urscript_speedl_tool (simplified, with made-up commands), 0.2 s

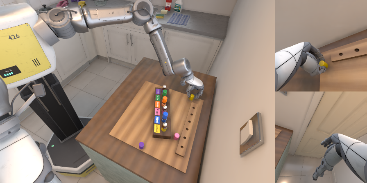R -188 373 80, 0 100 0, 64 0 -77, 104, tips 9 -10 133, 25 112 135, 7 113 135, -11 113 131. L 339 660 582, 0 100 0, -99 0 11, 16, tips 16 -33 134, 26 -66 135, 7 -65 135, -11 -44 66. Base. Camera 699, 0 73 68, 100 0 0

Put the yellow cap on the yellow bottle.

right: speedl(in_tool([0.000, 0.000, 0.000, 0.00, 0.00, 0.00]), a=5)
right: rq_move(0)
right: set_thumb([0.000, 0.000, 0.000])
right: set_index([0.000, 0.000, 0.000])
right: set_middle([0.000, 0.000, 0.000])
right: set_ring([0.000, 0.000, 0.000])
left: speedl(in_tool([0.049, 0.041, -0.064, -0.01, 0.00, 0.04]), a=5)
left: rq_move(252)
left: set_thumb([0.000, 0.000, 0.000])
left: set_index([0.000, 0.000, 0.000])
left: set_middle([0.000, 0.000, 0.000])
left: set_ring([0.000, 0.000, 0.000])
set_base([0.000, 0.000, 0.00])
